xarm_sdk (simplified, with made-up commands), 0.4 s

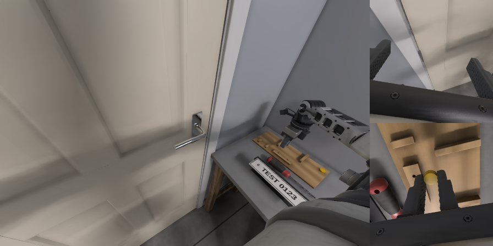R 289 -652 859, 0 -1 -100, 7 -100 1, 18. L 222 445 1327, 83 -15 -54, -34 -90 -28, 110. Base. Head -26 41. Camera 116 -37 1365, 68 -33 -66, -44 -90 0
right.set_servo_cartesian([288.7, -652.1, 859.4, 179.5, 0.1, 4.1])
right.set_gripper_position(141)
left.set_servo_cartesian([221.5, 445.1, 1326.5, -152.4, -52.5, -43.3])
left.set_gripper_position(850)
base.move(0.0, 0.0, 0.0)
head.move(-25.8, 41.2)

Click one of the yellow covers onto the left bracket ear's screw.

right.set_servo_cartesian([269.4, -568.7, 896.1, 179.8, 0.0, 2.6])
right.set_gripper_position(0)
left.set_servo_cartesian([221.7, 445.4, 1326.3, -152.5, -52.5, -43.3])
head.move(-25.7, 41.2)
